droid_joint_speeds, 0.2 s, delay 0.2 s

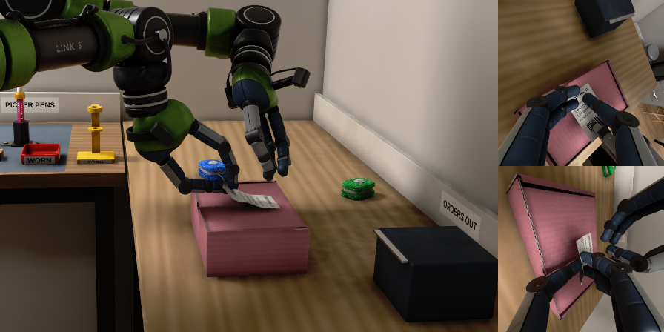R joints -44 -8 100 -7 -86 46, 440 5 96, 75 -2 -66, 66 -1 75, 0, tips 0 -5 144, 12 6 147, -12 7 146. L joints -5 9 79 64 -98 57, 511 21 113, 16 -50 -85, -55 -76 34, 4, tips 0 11 146, 12 -10 147, -12 -10 147. Torso joints 808. Base. Camera 275 -1004 410, 19 94 -27, 98 -18 4

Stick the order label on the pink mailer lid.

[0.01, 0.02, -0.02, 0.01, -0.02, 0.00, 1.00, 0.000, 0.000, 0.000, 0.000, 0.000, 0.000, 0.000, 0.000, 0.000, -0.03, 0.04, -0.19, -0.02, 0.05, -0.12, 0.97, 0.000, 0.000, 0.000, 0.000, 0.000, 0.000, 0.000, 0.000, 0.000, 0.000, 0.000, 0.000, 0.00]
